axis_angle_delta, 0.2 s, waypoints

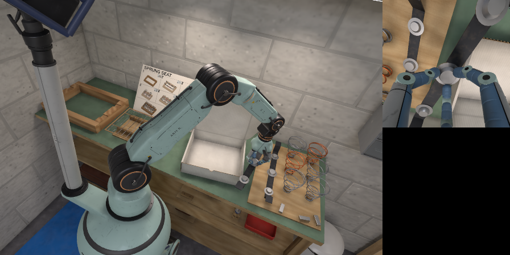R 413 -367 907, -1 0 -100, 15 99 -1, 30, tips 0 -21 147, 20 11 145, -21 13 147. Base. Camera -363 -330 1715, 69 27 -67, 43 -90 7

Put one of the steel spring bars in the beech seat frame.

position: -4.2 3.6 0.3; rotation: 0.02 0.08 -1.00 8.5; gripper: 1.5; thumb: 0.0 1.7 -0.8; index: -1.7 -0.9 -0.9; middle: 2.1 -1.3 -1.1
